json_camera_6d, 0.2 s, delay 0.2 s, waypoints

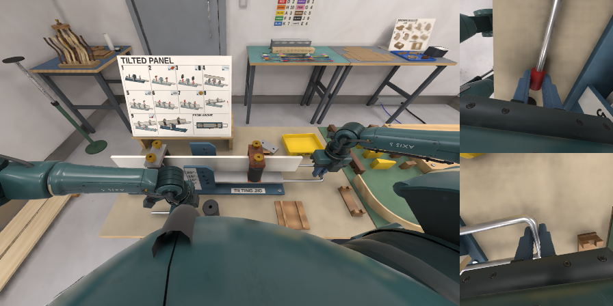R 349 82 608, -1 65 76, 100 0 1, 12. L -136 204 531, 4 65 76, 0 -76 65, 21. Base. Head -15 49. Camera 551, 0 -66 -75
{"right": {"position": [0.349, 0.082, 0.608], "rotation": [-0.007, -0.763, 0.646, 1.000, -0.001, 0.011], "gripper": 0.012}, "left": {"position": [-0.136, 0.204, 0.531], "rotation": [-0.999, 0.025, 0.035, 0.004, -0.760, 0.650], "gripper": 0.021}, "base": [0.000, 0.000, 0.000], "head": [-0.260, 0.851]}

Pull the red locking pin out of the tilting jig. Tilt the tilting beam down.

{"right": {"position": [0.349, 0.078, 0.606], "rotation": [0.017, -0.760, 0.650, 1.000, 0.017, -0.007], "gripper": 0.000}, "left": {"position": [-0.135, 0.205, 0.534], "rotation": [-0.999, 0.026, 0.036, 0.004, -0.759, 0.651], "gripper": 0.009}, "base": [0.000, 0.000, 0.000], "head": [-0.253, 0.845]}
